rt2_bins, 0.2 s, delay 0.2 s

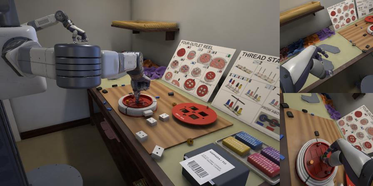R 487 -276 867, 0 0 -100, 77 64 0, 1, tips 15 36 125, 16 59 126, 6 45 65, -10 42 58, -22 42 52. L 422 360 1030, -10 -36 -93, -97 23 2, 27, tips 15 -14 124, 21 -77 125, 6 -34 76, -9 -32 67, -20 -34 61. Base. Camera 69 -959 1225, 49 78 -39, 85 -53 0

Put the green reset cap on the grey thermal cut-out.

0 128 128 128 128 128 128 254 128 127 128 129 128 128 128 128 128 128 129 127 128 128 128 128 128 128 128 128 128 184 128 128 128 128 128 128 128 128 128 128 128 128 128 128 128 128 128 128
